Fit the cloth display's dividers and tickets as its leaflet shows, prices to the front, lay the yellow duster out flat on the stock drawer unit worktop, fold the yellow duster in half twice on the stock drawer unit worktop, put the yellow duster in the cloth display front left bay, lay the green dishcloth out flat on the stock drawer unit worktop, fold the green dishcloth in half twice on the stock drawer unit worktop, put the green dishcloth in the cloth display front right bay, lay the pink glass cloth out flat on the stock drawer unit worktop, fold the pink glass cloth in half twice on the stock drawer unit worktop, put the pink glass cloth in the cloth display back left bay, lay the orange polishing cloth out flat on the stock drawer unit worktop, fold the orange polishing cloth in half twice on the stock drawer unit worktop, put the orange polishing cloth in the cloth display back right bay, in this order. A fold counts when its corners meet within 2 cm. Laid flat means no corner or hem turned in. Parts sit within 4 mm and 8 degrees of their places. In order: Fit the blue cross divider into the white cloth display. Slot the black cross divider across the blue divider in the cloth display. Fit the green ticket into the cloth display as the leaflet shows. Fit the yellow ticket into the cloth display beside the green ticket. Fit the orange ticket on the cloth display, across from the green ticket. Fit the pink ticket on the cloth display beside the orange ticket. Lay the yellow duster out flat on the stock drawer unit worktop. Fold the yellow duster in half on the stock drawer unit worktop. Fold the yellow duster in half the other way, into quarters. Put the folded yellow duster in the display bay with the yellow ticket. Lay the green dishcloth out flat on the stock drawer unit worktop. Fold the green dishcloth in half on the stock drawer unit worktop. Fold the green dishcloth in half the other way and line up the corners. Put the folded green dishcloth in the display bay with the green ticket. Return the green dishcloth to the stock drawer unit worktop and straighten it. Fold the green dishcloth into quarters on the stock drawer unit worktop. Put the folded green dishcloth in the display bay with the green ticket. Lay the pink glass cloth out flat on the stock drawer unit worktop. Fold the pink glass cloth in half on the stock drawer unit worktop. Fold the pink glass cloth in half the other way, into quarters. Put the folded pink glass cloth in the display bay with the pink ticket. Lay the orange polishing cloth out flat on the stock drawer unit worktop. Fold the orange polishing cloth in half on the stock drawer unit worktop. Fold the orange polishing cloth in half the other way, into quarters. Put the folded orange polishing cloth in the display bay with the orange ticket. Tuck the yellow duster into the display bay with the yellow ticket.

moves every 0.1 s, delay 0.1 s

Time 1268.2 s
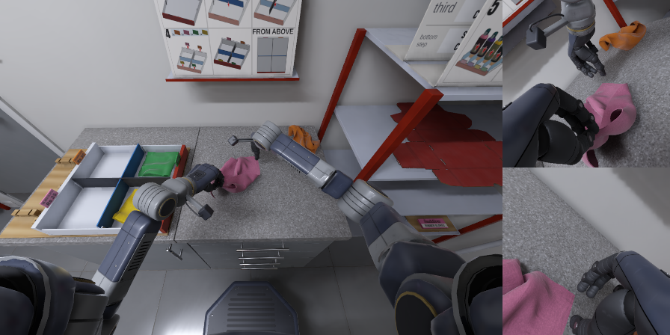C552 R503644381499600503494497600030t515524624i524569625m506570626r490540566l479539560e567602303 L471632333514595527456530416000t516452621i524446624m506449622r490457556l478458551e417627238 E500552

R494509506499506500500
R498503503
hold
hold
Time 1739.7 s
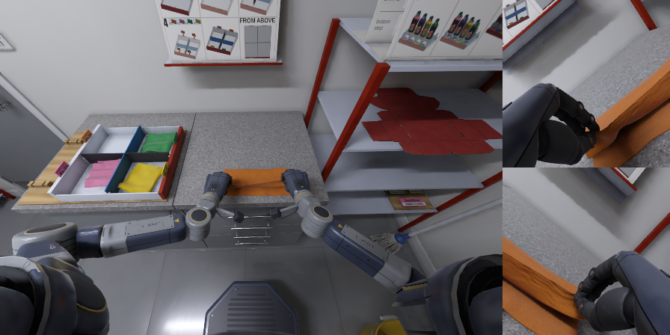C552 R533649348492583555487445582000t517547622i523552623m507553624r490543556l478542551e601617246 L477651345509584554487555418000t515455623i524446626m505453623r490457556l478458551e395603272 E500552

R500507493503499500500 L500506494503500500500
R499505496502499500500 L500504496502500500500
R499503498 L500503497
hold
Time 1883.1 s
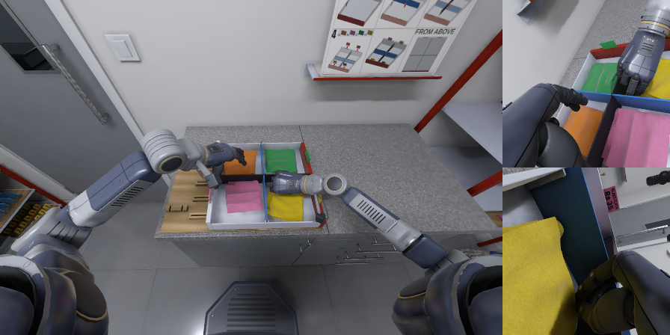C552 R523652345475580554403477488000t515545622i523551624m506552623r490542557l478541552e607608262 L483615334507599508434511426096t515510623i524396625m507396626r490460566l479461560e397599280 E500552

R501494499t501507497i499497498m500497499r500499501l500500501
R502494499t501497501i500504500m501504501r500499505l500500503
R504492498t500489502i501509501m501508502r500498508l501497505
R505490497t500489502l501498506
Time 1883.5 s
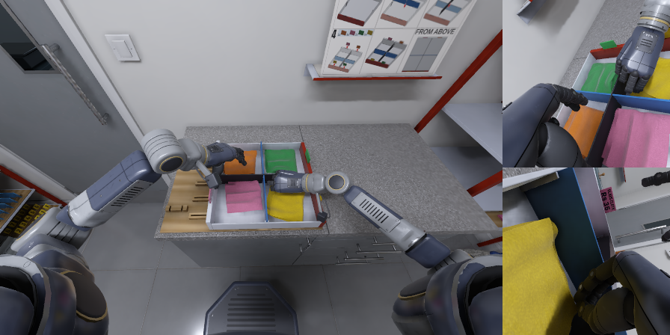C552 R523650345475580554403477488000t515544622i523553624m506554624r490541560l478541554e608607262 L483615334507599508434511426096t515510623i524396625m507396626r490460566l479461560e397599280 E500552

R505489497498502499500t500491502i501506501m500506501r500499504
R504487498496504498500t500494501i500504501m500504501r500500502l500500502
R504483498494505497500i500503500m500503500e512478512
R505479498493507497500t500496500i500504500m500503500e514473514
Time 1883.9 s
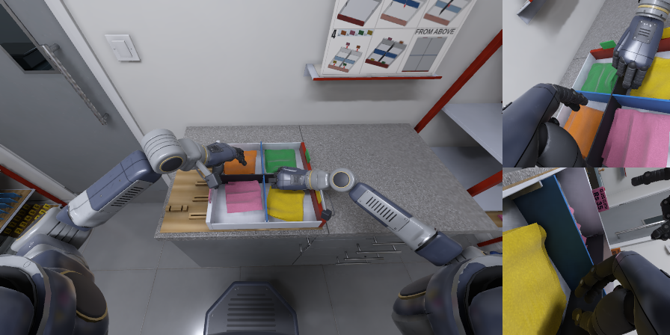C552 R526644344479584551402479495015t515532624i524561626m507562625r490540566l479539559e612601264 L483615334507599508434511426096t515510623i524396625m507396626r490460566l479461560e397599280 E500552

R505480499492508497500
R505483499492509498500t500497500i500503500m500503500
R506487500492510500500i500502500m500503500
R506489502492512502500t500496500i500504500m500504500
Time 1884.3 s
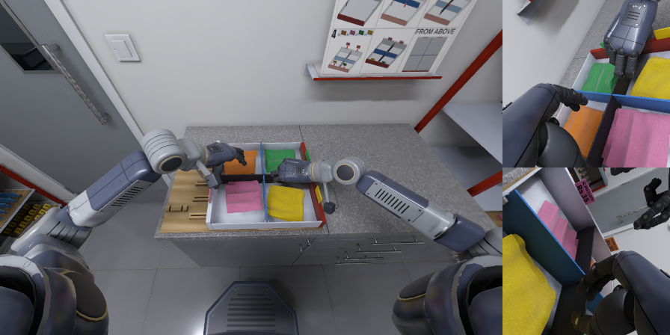C552 R529636344488590542402482510022t515529624i524565625m507565625r490540566l479539559e616591268 L483615334507599508434511426096t515510623i524396625m507396626r490460566l479461560e397599280 E500552

R506490503492512502500t500497500i500503500
R506491502492512502500t500496500i500503500m500503500
R506492502492512502500i500502500m500503500
R507491503492512502500t500496500i500504500m500504500e502490505
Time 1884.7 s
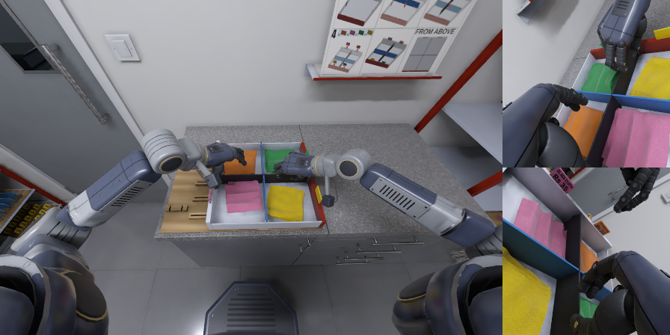C552 R532633345492594533406482530030t515525624i524569625m507569625r490540566l479539559e617588270 L483615334507599508434511426096t515510623i524396625m507396626r490460566l479461560e397599280 E500552

R507491503492512502500
R507491502492512502500t500496500i500504500m500503500
R506491502492512502500m500502500
R506491503492512502500t500496500i500503500m500503500
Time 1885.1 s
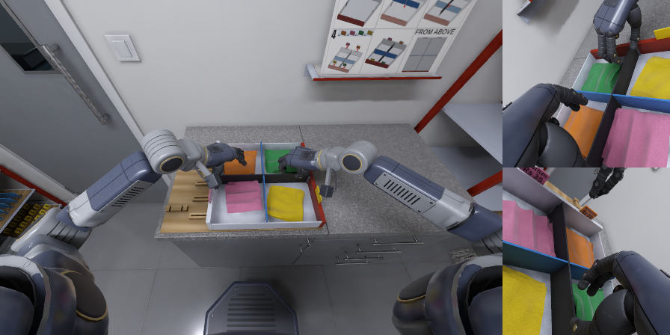C552 R535629346494597522414484549038t515521624i524573625m507573625r490540566l479539559e618585271 L483615334507599508434511426096t515510623i524396625m507396626r490460566l479461560e397599280 E500552

R505493505493512502500
R505495507494513501500t500497500i500503500m500503500
R505497508494513501500e499494509
R505497508495513501500t500497500i500503500m500503500e498494509
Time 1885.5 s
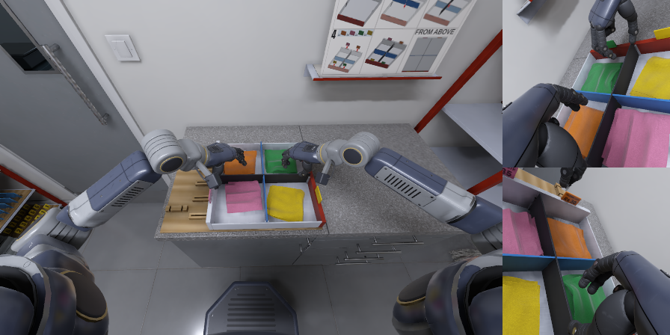C552 R538627349495599512426488566044t515517624i524576625m507576625r490540566l479539559e618582274 L483615334507599508434511426096t515510623i524396625m507396626r490460566l479461560e397599280 E500552

R505497508495514501500e497496508
R505498507496513501500t500498500i500502500m500502500
R504499506497510500500
R502499504497507500500
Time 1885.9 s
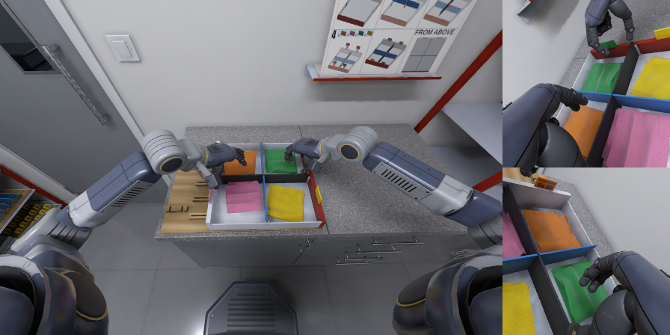C552 R540627352496600507440492579049t514515624i524579625m507579625r490540566l479539559e617582277 L483615334507599508434511426096t515510623i524396625m507396626r490460566l479461560e397600280 E500552

R501498501499504500500
hold
hold
R500500499
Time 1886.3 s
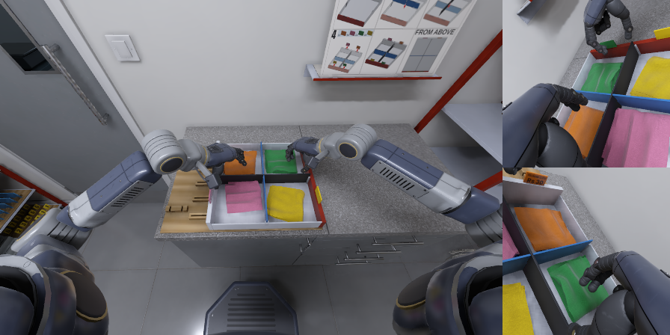C552 R540627353496600506443493582049t514515624i524579625m507579625r490540566l479539559e616582277 L483615334507599508434511426096t515510623i524396625m507396626r490460566l479461560e397600280 E500552

hold
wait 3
R499499498
R498499498
hold
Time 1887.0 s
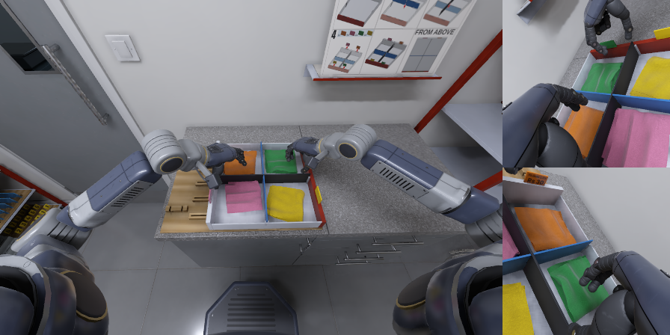C552 R540627353496600506442493582049t514515624i524579625m507579625r490540566l479539559e616582277 L483615334507599508434511426096t515510623i524396625m507396626r490460566l479461560e397600280 E500552

hold
hold
R501496493t501496500i500504500m500504500 L496498495t500501500
R502491487 L492496491501499499500i500499500m500499500
R503486480501500501500t500490500i500510500m500510500 L488493487t500501500
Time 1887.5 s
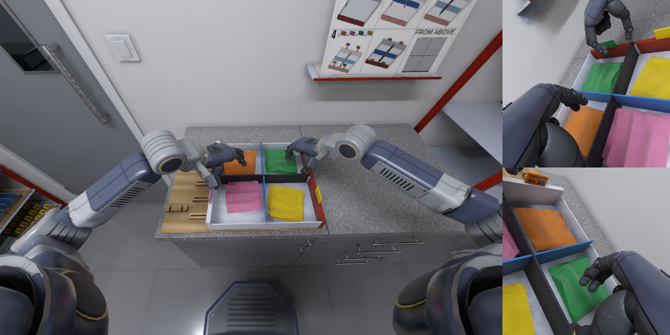C552 R540626351496600506442493581053t515513624i524581625m507581625r490540566l479539559e617581275 L482615332507599508434511426096t515511623i524396625m507396626r490460566l479461560e396600277 E500552

R503483475t500497500i500503500m500503500e510494483 L485492484501499499500t500501500i500499500m500498500
R503482474501500501500t500490500i500509500m500509500e510492482 L484492483501498499500
R503483474501500501500t500496500i500503500m500503500e509494482 L484492484501498499500
R503486473501500501500t500489500i500511500m500511500e508497479 L485493485
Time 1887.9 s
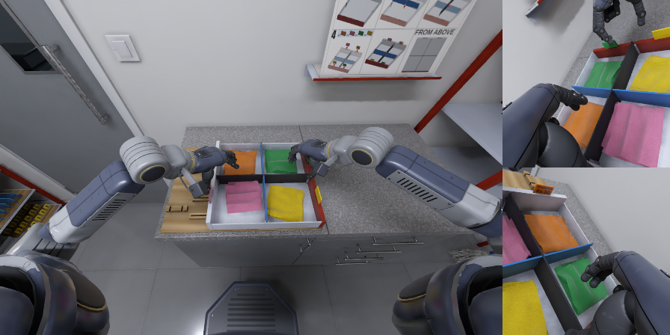C552 R541619341494600508443490581070t515505624i524590626m507589625r490540566l479539559e622579267 L476612326509599510436514425096t515512623i524395625m507394626r490460566l479461560e392602269 E500552

R503488472501499501500t500496500i500503500m500504500e507498477 L486495485501498500500
R502491471502499501500t500490500i500510500m500510500e507500474 L488496484501498499500
R502494469502500501500t500495500i499504500m500505500 L489496483501498499500
R502494469501500501500t500493499i499506499m500507500 L489496483501498500500
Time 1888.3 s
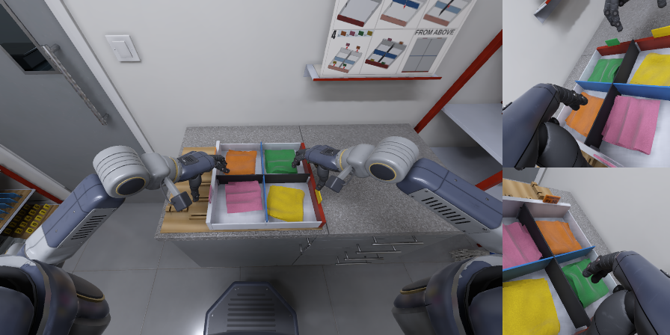C552 R543614329493599511442487581090t515494625i524600626m507599626r490540566l479539559e625579255 L470609320510599512438516423096t515512623i524396625m507394626r490460566l479461560e390603260 E500552

R503493470501499501500t500496499i500503499m499505500 L489498483500498500500
R503494470502499501500t500496499i500507498m499505500 L488498484500497499500
R502494471502499502500t500497499 L489497485
R502495477i500503499e499497471 L491497487501499500500
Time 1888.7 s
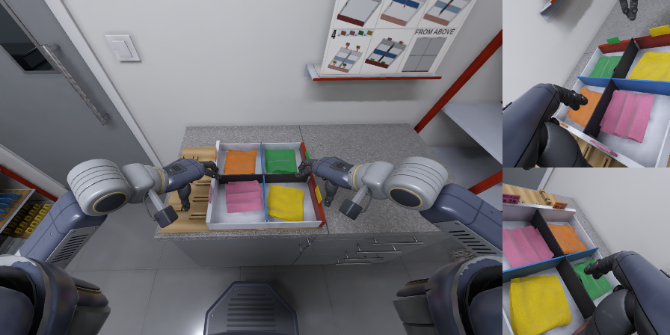C552 R544611316491599513442484580096t515489623i524604625m506605626r490540566l479539559e625580240 L465608313510599514441517421096t515512623i524396625m507394626r490460566l479461560e389605249 E500552

R502497484e500496481 L494499490501499500500
R501499492500500500500e500498490 L497500495500499500500
R500500497
hold
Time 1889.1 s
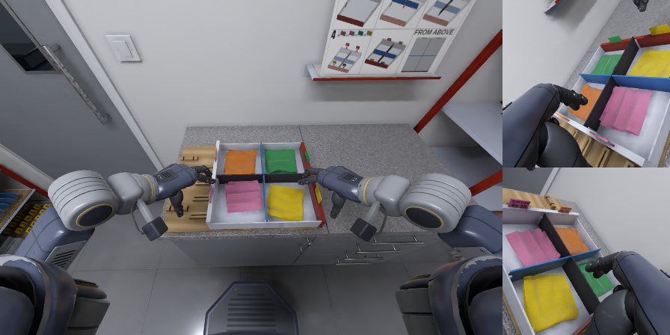C552 R545610311490598514442483580096t515488623i524606624m506606626r490540566l479539559e625579235 L463608310510598514442518420096t515512623i524396625m507394626r490460566l479461560e390606246 E500552

hold
hold
hold
hold
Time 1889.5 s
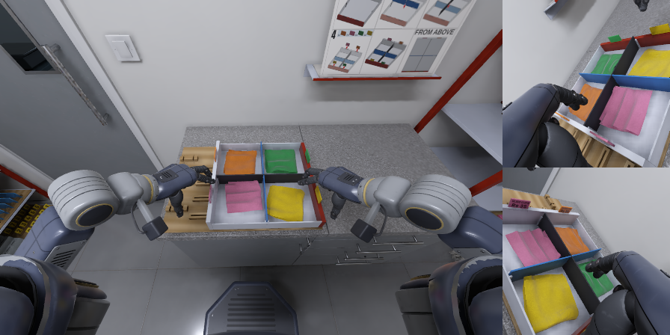C552 R545610311490599514442483580096t515488623i524606624m506606626r490540566l479539559e625579235 L463608310510598514442518420096t515512623i524396625m507394626r490460566l479461560e390606246 E500552

hold
hold
hold
hold
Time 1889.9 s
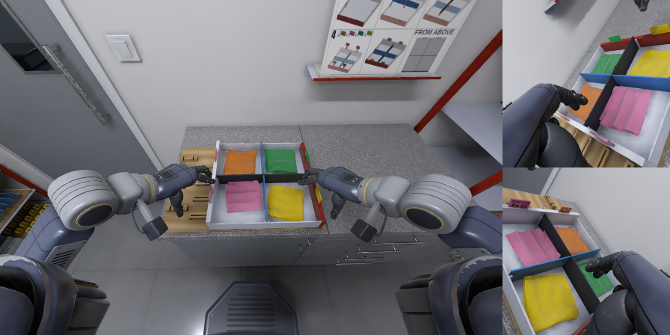C552 R545610311490599514442483580096t515488623i524606624m506606626r490540566l479539559e625579235 L463608310510598514442518420096t515512623i524396625m507394626r490460566l479461560e390606246 E500552

hold
hold
hold
hold
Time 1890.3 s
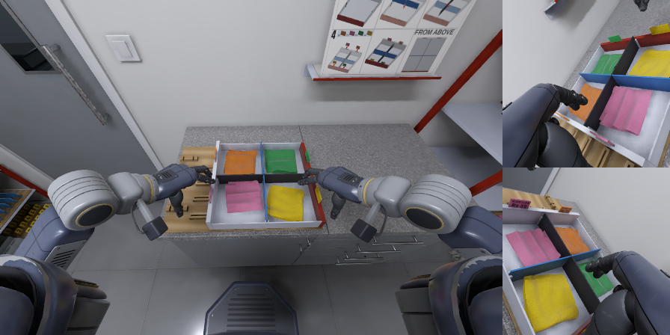C552 R545610311490599514442483580096t515488623i524606624m506606626r490540566l479539559e625579235 L463608310510598514442518420096t515512623i524396625m507394626r490460566l479461560e390606246 E500552

done
